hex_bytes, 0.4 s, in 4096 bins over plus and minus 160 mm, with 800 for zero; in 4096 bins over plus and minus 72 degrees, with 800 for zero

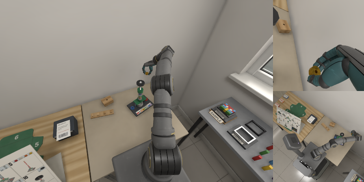R 78 528 659, -4 100 -1, -90 -3 43, 18, tips 13 24 105, 17 55 106, 3 55 106. Base. Camera 749, 0 74 67, 100 0 0

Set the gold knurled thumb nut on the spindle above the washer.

BB57FA5B480D80D727F4F800800800800800800800800800800800800
